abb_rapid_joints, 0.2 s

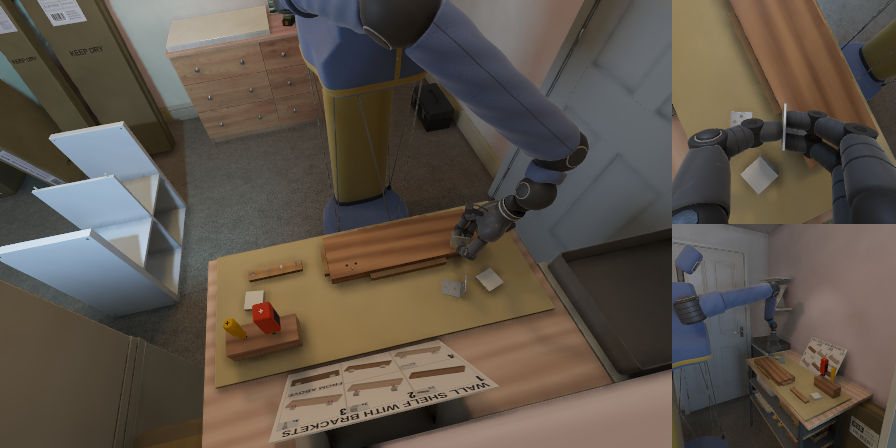R joints 106 -8 -134 81 -68 31 22, 743 60 126, -18 -32 -93, -86 50 -1, 0, tips 0 -11 157, 15 9 159, -15 9 159. Torso joints 831. Camera 1126 -333 914, -57 7 -82, 23 97 -7
MoveAbsJ [105.9,-7.7,-133.5,80.7,-68.3,31.2,21.5], vmax, fine, tool0;
g_MoveTo 0.0;
Set_thumb [0.0,-10.7,157.4];
Set_index [15.2,8.6,159.0];
Set_middle [-15.2,8.7,159.2];
Set_torso [830.6];

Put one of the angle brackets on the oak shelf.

MoveAbsJ [105.6,-11.3,-133.2,79.5,-70.8,29.8,13.8], vmax, fine, tool0;
Set_thumb [0.0,3.4,147.8];
Set_index [15.2,-3.8,152.0];
Set_middle [-15.2,-3.8,152.1];
